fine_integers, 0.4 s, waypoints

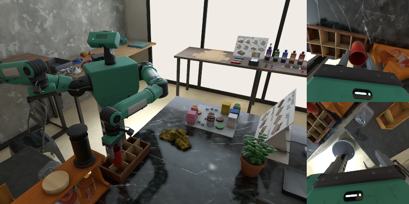R 384 -430 355, 0 0 -100, 0 -100 0, 110. L 613 -200 159, -1 0 -100, 50 -87 -1, 49. Base. Camera 1383 -400 863, -77 41 -49, 49 87 -3
38388,-42965,35493,-31395,-3,32,11000,61258,-19964,15939,-30289,-8141,120,4937,0,0,0

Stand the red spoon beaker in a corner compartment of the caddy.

38387,-42942,35501,-31410,-3,32,11000,61379,-19683,14014,-30288,-8145,122,4595,0,-11,-1
